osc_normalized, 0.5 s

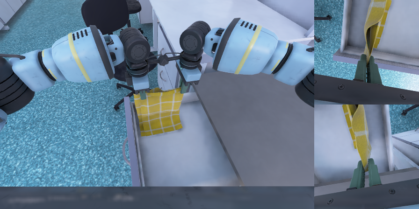R 574 -103 848, -3 3 -100, 98 21 -2, 9. L 541 54 846, -1 -3 -100, -98 -19 2, 4. Base. Head 0 54. Camera 199 0 1266, 58 0 -81, 0 -100 0

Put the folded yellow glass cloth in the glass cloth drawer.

[0.154, 0.032, -0.167, 0.001, 0.030, 0.001, 0.92, 0.155, 0.033, -0.168, 0.001, 0.028, -0.001, 0.89, 0.000, 0.000, 0.000, 0.000, 0.000]
